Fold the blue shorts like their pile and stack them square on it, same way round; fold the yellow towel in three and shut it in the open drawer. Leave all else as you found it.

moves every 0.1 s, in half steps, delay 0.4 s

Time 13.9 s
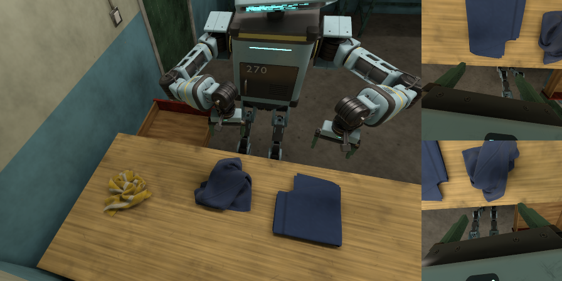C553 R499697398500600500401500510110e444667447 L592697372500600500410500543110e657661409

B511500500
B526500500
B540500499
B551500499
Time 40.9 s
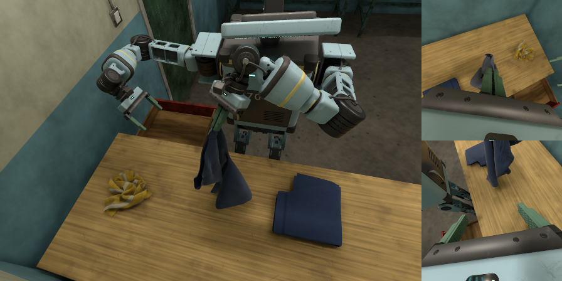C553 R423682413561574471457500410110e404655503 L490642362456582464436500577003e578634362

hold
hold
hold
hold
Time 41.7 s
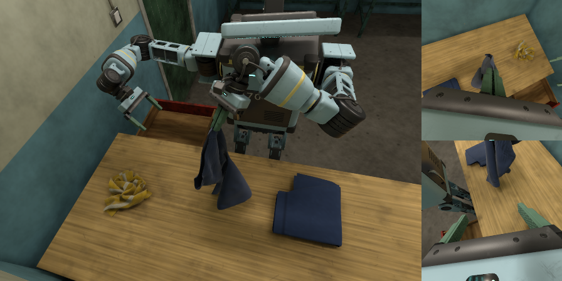C553 R423682413561574471457500410110e404655503 L490642362456582463436500577003e578634362

hold
hold
hold
hold
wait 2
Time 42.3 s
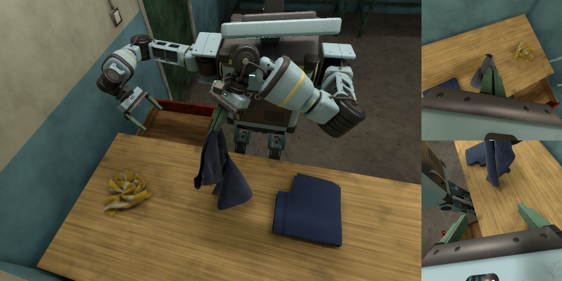C553 R423682413561574471457500410110e404655503 L490642362456582464436500577003e578634362

hold
hold
hold
hold
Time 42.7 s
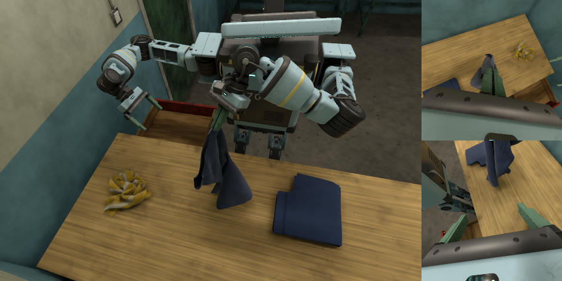C553 R423682413561574471457500410110e404655503 L490642362456582464436500577003e578634362

hold
hold
hold
hold
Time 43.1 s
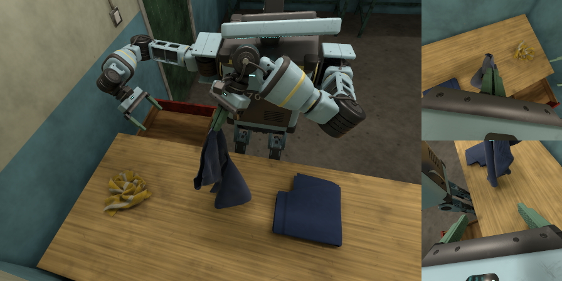C553 R423682413561574471457500410110e404655503 L490642362456582464436500577003e578634362

hold
R502504499 L500494500500490500500
R501506497 L500492500500482500500
R501506497 L500492500500478500500e492478511
R503504496499500498500 L501492497500478500500e497468515
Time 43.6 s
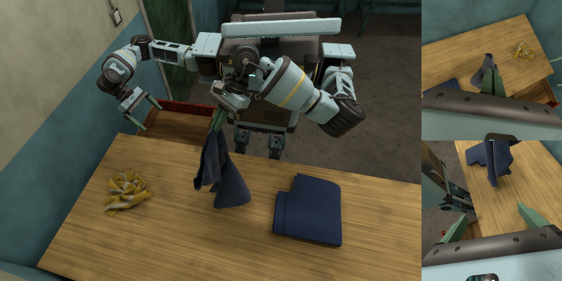C553 R423682413561574471457500410110e404655503 L490642362456582464436500577003e578634362

R505504497 L502490499500478500500e497462517
R504506498499500498500 L502490499500478500500e495466516
R502508499 L502496499500476500500e493470517
R501504497499500498500 L500492500500476500500e495464521
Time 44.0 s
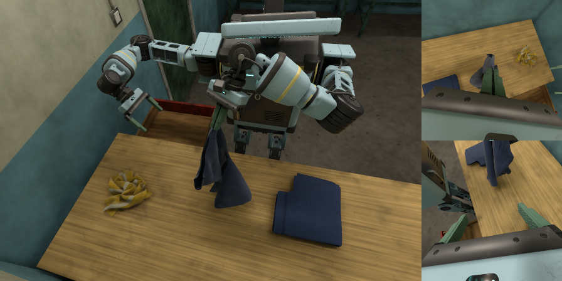C553 R423683412561574471457500410110e404655503 L490640361461582458426500567003e576631364

R503504496 L502488499500478500500e490470521
R504506498 L502494499500478500500e481492512
R503504496499500498500 L502490499498478501500
R503506496 L502494499500478500500
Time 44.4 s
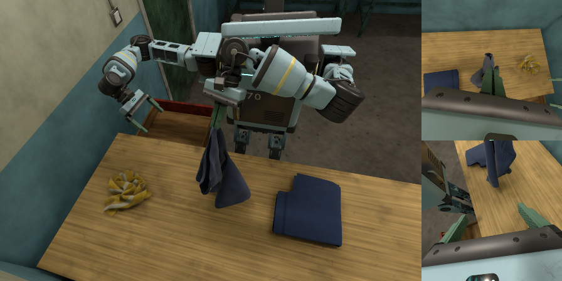C553 R424684411562573470457500410110e404655503 L490639361469582452415500553003e575624367

R503504496 L500490500500478500500
R504504498499500498500 L500490500499478498500
R504506498 L503492501499478498500
R504506498 L503492501500476500500
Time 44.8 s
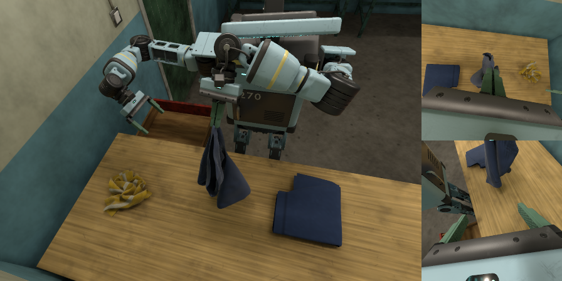C553 R425685411563572470457500410110e404655502 L490637361479582447407499536003e571620372

R503506496499500498500 L502492499500476500500
R503504496 L503492501498478501500
R503504496 L501492502498478501500
R504504498499500498500 L501492502500480500500
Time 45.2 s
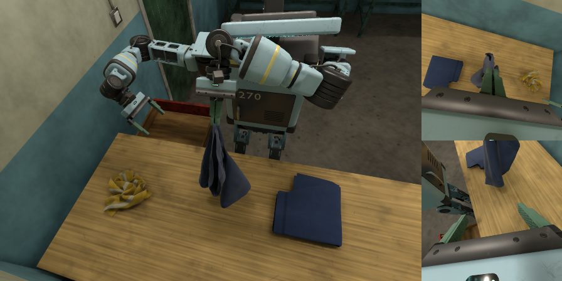C553 R425687410563571470457500410110e404655502 L491635361488582444402500522003e568618374

R504506498 L500494500500486500500
L500496500
R502502499
hold
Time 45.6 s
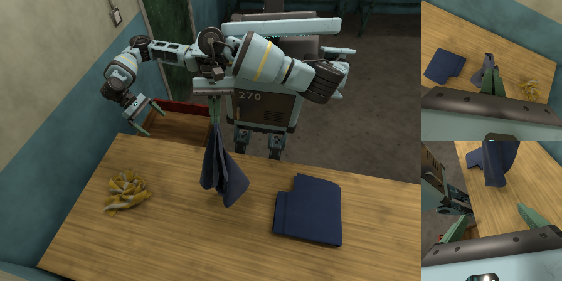C553 R426688409564571470457500410110e404655502 L491634361497582443400500504003e563616378

hold
hold
hold
hold
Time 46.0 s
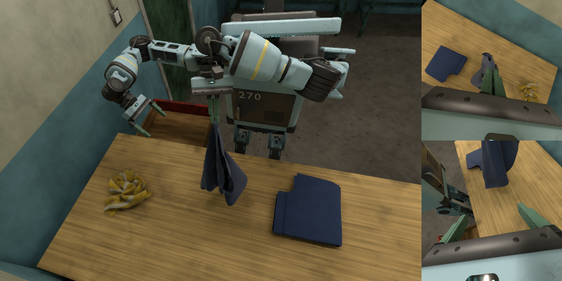C553 R426688409565570470457500410110e404655502 L491633361500582443400500500003e562616380

hold
hold
hold
hold
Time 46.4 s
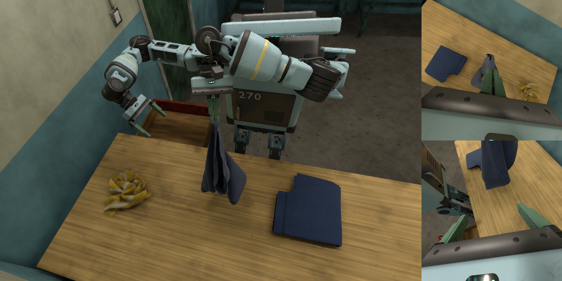C553 R426688409565570470457500410110e404655502 L491633361500582443400500500003e562616380

hold
hold
hold
hold
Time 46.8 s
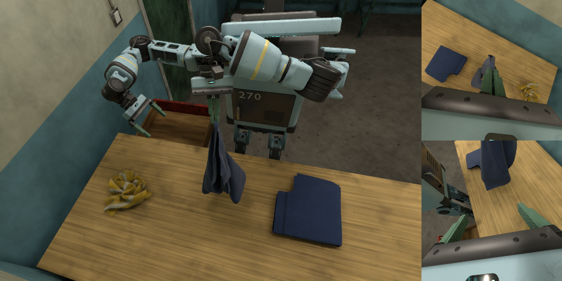C553 R426688409564570470457500410110e404655502 L491633361500582443400500500003e562616380

hold
hold
hold
hold
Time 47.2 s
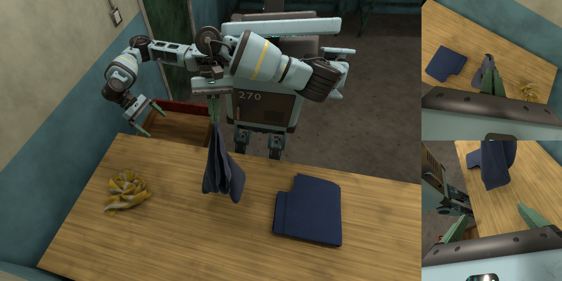C553 R426688409564570470457500410110e404655502 L491633361500582443400500500003e562616380

hold
hold
hold
hold
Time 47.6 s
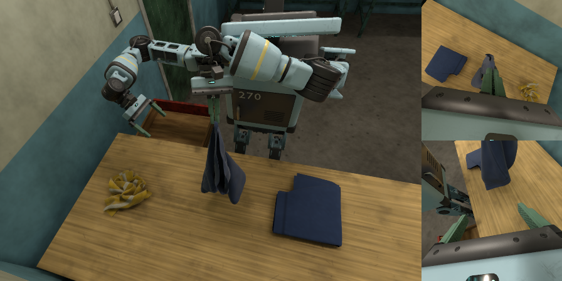C553 R426688409564570470457500410110e404655502 L491633361500582443400500500003e562616380

hold
hold
hold
hold
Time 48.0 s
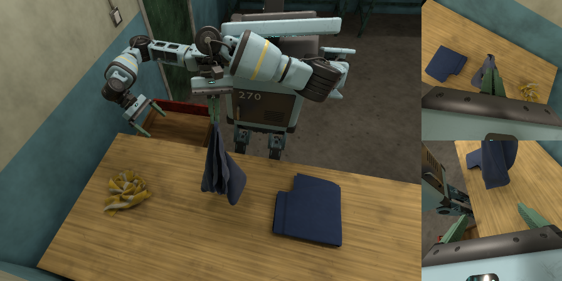C553 R426688409564570470457500410110e404655502 L491633361500582443400500500003e562616380

hold
hold
hold
hold
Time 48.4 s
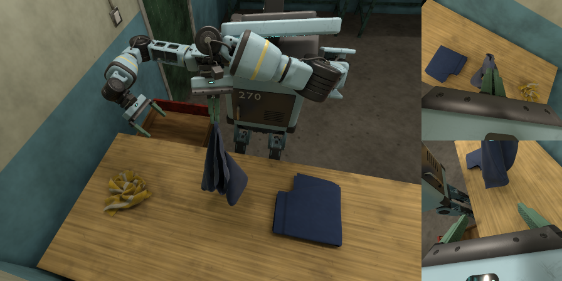C553 R426688409564570470457500410110e404655502 L491633361500582443400500500003e562616380

hold
hold
hold
hold
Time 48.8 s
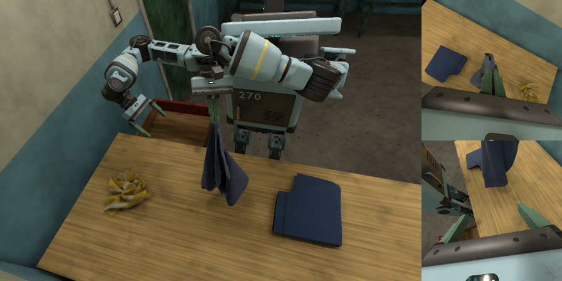C553 R426688409564570470457500410110e404655502 L491633361500582443400500500003e562616380

hold
hold
hold
hold
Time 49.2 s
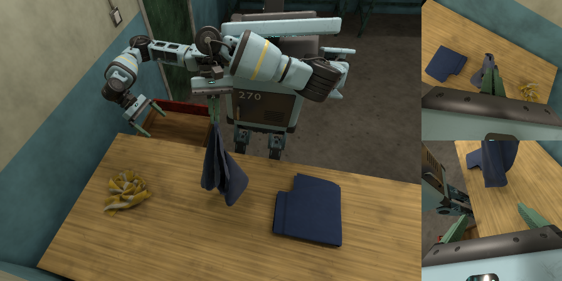C553 R426688409564570470457500410110e404655502 L491633361500582443400500500003e562616380

hold
B500499500
B500494500
B500487501
R496502500 B500479501
B500474501
B500473501
B500476501
B500483501
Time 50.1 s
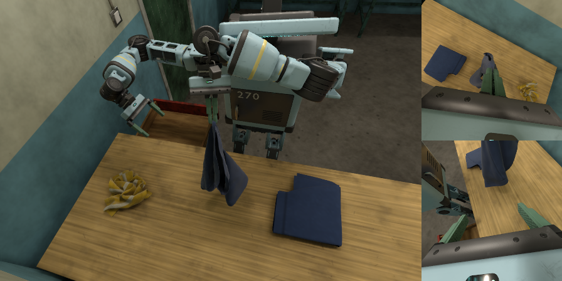C553 R423688410564570470458500409110e401655502 L488633362499582443400500500003e559616380

B500492501
hold
hold
hold
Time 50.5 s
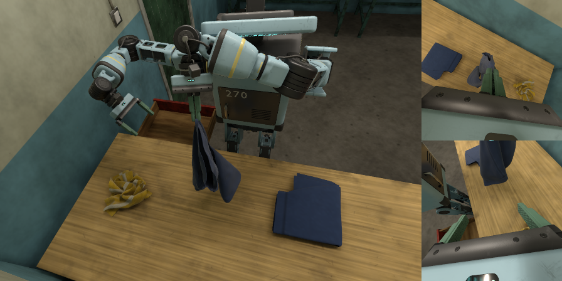C553 R411689413565570470458500409110e390655505 L476634365500582443400500500003e549616383

hold
hold
hold
hold
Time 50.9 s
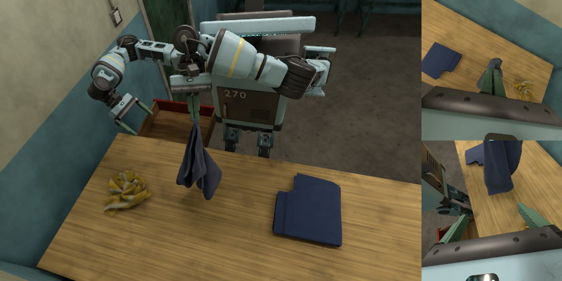C553 R412688412565570470458500409110e388655505 L477633365500582443400500500003e547616384

hold
hold
hold
hold
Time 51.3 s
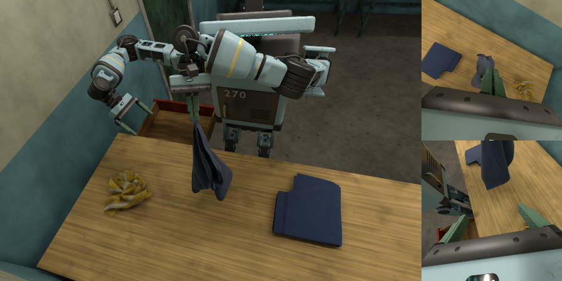C553 R411688412565570470458500409110e388655505 L476633365500582443400500500003e547616384

hold
hold
hold
hold
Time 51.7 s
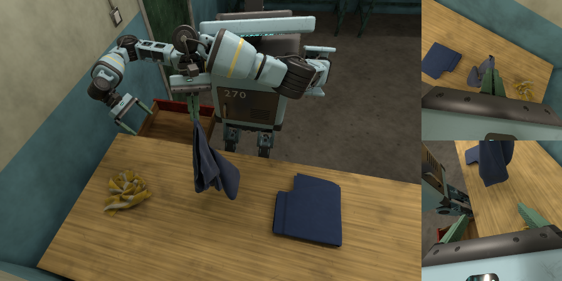C553 R411688412565570470458500409110e388655505 L476633365500582443400500500003e547616384

hold
hold
hold
hold
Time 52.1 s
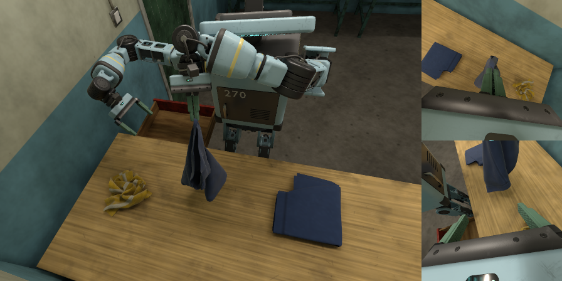C553 R411688412565570470458500409110e388655505 L476633365500582443400500500003e547616384

hold
hold
hold
hold
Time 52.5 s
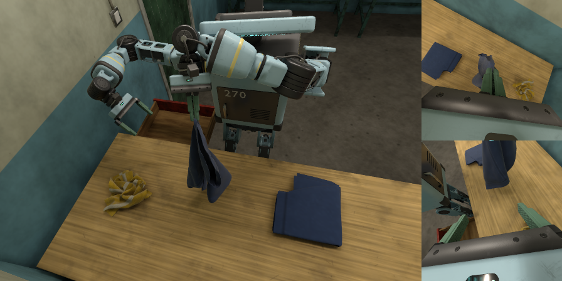C553 R411688412565570470458500409110e388655505 L476633365500582443400500500003e547616384

hold
hold
hold
hold
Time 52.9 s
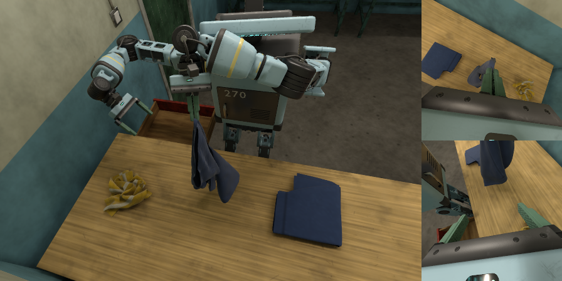C553 R411688412565570470458500409110e388655505 L476633365500582443400500500003e547616384

hold
hold
hold
hold
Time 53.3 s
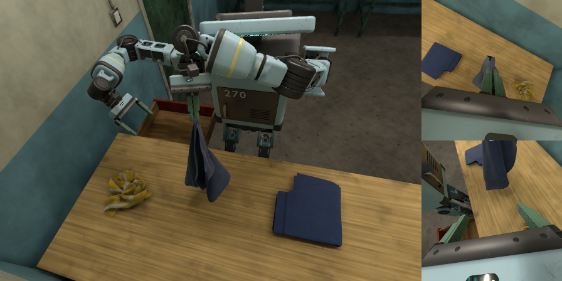C553 R411688412565570470458500409110e388655505 L476633365500582443400500500003e547616384

hold
hold
hold
hold
